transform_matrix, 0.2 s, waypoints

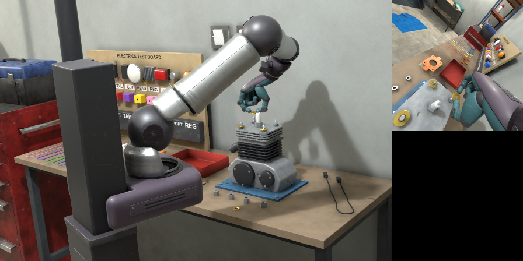R 535 206 1024, 0 0 -100, -40 92 0, 8, tips 17 30 107, 18 62 108, 7 44 68, -10 41 60, -21 40 55. Base. Camera -523 -1169 1451, 50 82 -26, 84 -54 -7
matrix: -0.915 -0.403 -0.005 0.535 -0.403 0.915 0.001 0.206 0.004 0.003 -1.000 1.024; gripper: 0.008; thumb: 0.017 0.030 0.107; index: 0.018 0.062 0.108; middle: 0.007 0.044 0.068; ring: -0.010 0.041 0.060; little: -0.021 0.040 0.055
base: 0.000 0.000 0.000

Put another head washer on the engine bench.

matrix: -0.957 -0.288 -0.006 0.496 -0.288 0.958 0.001 0.188 0.005 0.002 -1.000 1.056; gripper: 0.005; thumb: 0.017 0.031 0.106; index: 0.018 0.059 0.107; middle: 0.007 0.044 0.069; ring: -0.010 0.041 0.061; little: -0.020 0.040 0.055
